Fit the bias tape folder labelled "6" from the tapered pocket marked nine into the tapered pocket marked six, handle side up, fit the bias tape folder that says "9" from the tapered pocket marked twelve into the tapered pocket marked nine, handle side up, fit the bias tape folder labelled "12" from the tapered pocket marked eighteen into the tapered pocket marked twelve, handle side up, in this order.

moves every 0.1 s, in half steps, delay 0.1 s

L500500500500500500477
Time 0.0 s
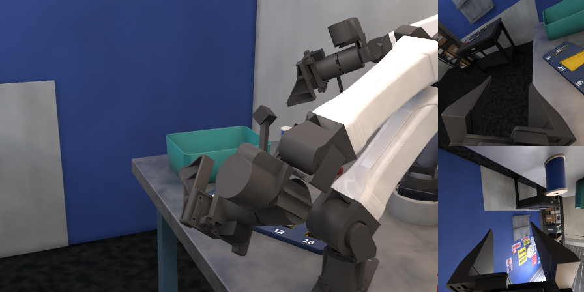C519 R550582586414538533471518406075 L495582438432540561568564535075

L502500508496502498500
L505502518490506494500
L507506534478510487500
L510512546469514481500
L514520557461516475500
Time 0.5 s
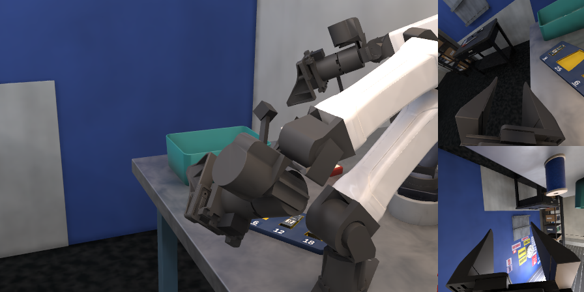C519 R550582586414538533471518406075 L496581442435543563570566527052

L514530559455514468500
L514536557451512466500
L512540552449510466500
L510540548447508468500
L508542546445508470500
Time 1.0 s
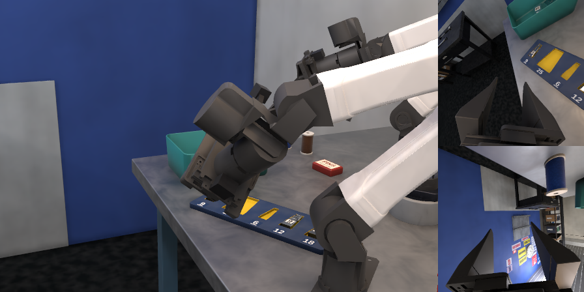C519 R550582586414538533471518406075 L500584458457568560582557494052

L510542546443508474500
L510542544443510474500
L510540544443510476500
L511540542445510476500
L513540542445512476500
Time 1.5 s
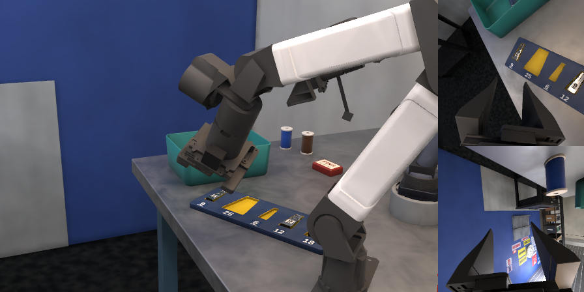C519 R550582586414538533471518406075 L502589471475588541586539468052

L515542541445514476500
L517544537447516478500
L519546531449516478500
L519546519455516480500
L516542509461516483500
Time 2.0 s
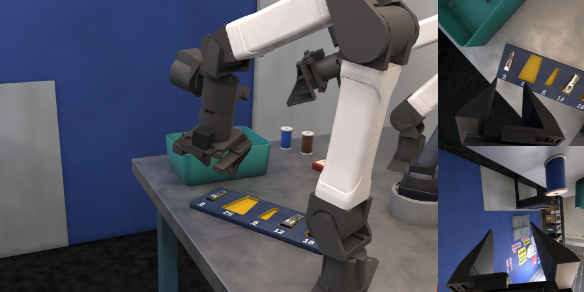C519 R550582586414538533471518406075 L504596482491598516584516449052

L514534498468512487500
L510526492476510491500
L508516490482508493500
hold
hold
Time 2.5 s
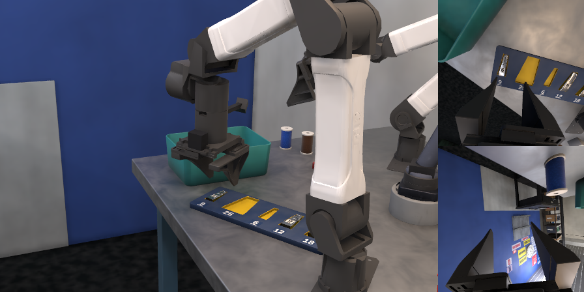C519 R550582586414538533471518406075 L506600483498600503582503443052

hold
L486510500498506502472
L470518507500508504500
L458528513498510504500
L455534514
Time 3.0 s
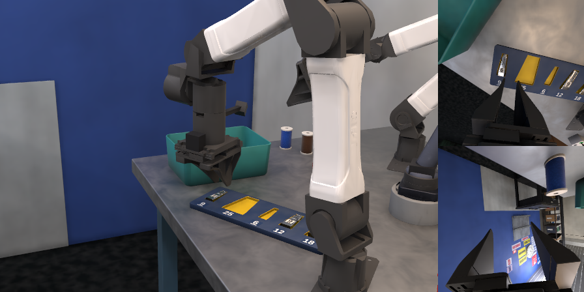C519 R550582586414538533471518406075 L504603483499600501581501441024

L464532513498508504500
L476530507
L486522504498504502500
L492514502
hold
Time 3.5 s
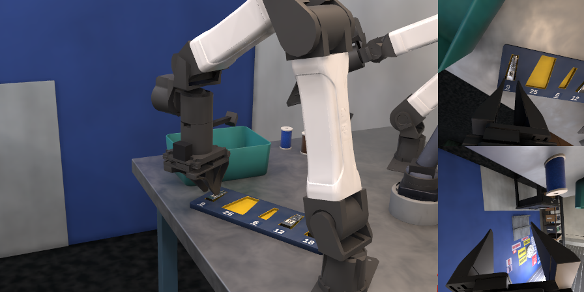C519 R550582586414538533471518406075 L500607484499600500579501439024

L496506500
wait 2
L496512504502498500500
L496518508504496500500
L498522508
L498520508504496500500
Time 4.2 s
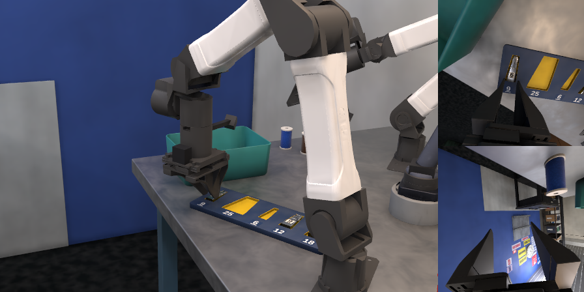C519 R550582586414538533471518406075 L500610484499600500580501439024

L498514506502496500500
L498508506
hold
hold
L498506504502498500476
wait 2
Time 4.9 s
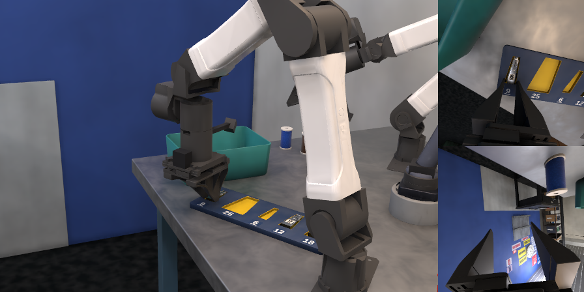C519 R550582586414538533471518406075 L500611485499600501580501440015

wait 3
L502498496496498500500
L506488488492498500500
L517474479490496502500
L529462465488496504500
L550460448488494506500
